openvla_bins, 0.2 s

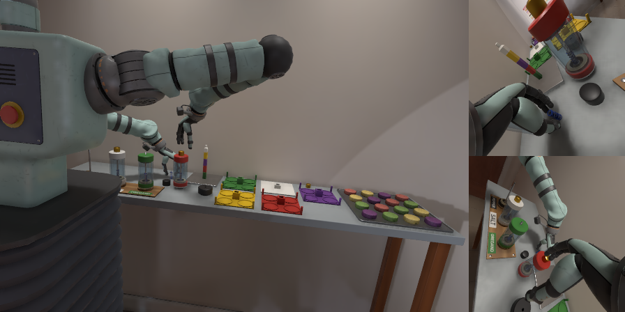R -174 -44 931, -7 97 24, -56 -24 79, 68, tips 12 -1 104, 20 80 105, 6 80 105. L -272 73 1135, -8 97 24, -98 -3 -20, 23, tips 13 -21 105, 20 -57 105, 5 -57 105. Base. Camera 1244, 8 -97 -24

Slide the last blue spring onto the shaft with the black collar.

128 128 128 128 128 128 216 128 128 128 128 128 128 128 128 128 128 128 128 128 128 128 61 128 125 128 128 130 128 128 130 129 128 128 128
